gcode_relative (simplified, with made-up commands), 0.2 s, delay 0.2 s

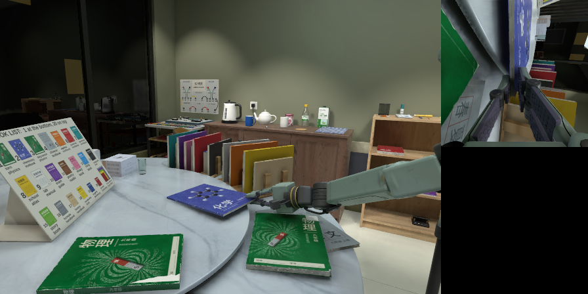R 708 -328 20, 53 -80 -29, 16 -24 96, 12. Base. Camera 1038 490 379, -25 -95 -21, -97 25 1

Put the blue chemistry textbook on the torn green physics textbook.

G91 G1 X-0.2 Y0.3 Z6.0 A-2.1 B-1.4 C0.0 S0.4
